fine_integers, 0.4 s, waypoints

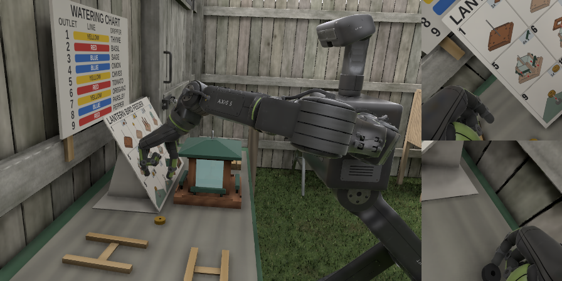R 616 -422 851, 1 0 -100, 90 44 1, 11, tips 17 28 106, 18 65 108, 6 44 66, -9 41 58, -21 40 52. L 550 209 977, 0 -1 -100, -98 22 0, 27, tips 15 -18 124, 15 -76 125, 6 -43 74, -10 -40 66, -21 -39 60. Base. Camera 415 971 1271, 1 -97 -26, -100 -2 4
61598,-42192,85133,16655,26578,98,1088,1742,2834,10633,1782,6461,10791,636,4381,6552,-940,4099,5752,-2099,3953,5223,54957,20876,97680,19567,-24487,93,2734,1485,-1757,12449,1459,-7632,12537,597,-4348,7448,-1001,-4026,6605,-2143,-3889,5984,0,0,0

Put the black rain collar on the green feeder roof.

61618,-42111,95034,16657,26600,103,0,1712,3016,10486,1864,5940,10604,637,4482,6297,-1040,4199,5652,-2099,4053,5123,54925,20890,97697,19570,-24491,91,2711,1470,-1751,12451,1441,-7606,12536,592,-4353,7462,-983,-4035,6641,-2106,-3917,6017,0,5,-1
